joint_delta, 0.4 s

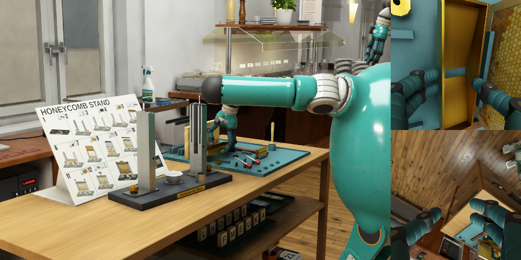R joints 129 94 -79 100 -63 98 62, 428 -321 366, 26 15 -95, -90 40 -18, 38, tips 0 -28 145, 12 27 147, -12 27 147. L joints 70 82 -60 113 -108 80 80, 486 356 47, 27 16 -95, 83 46 31, 44, tips 0 31 144, 12 -30 146, -12 -30 145. Torso joints 469. Base. Camera -1176 1235 480, 89 -42 -19, -43 -90 0

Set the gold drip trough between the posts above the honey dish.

R501501500500500500500501t500500500i500500500m500500500 L514506509503518517495483t500484496i500512498m500512498 B500500500
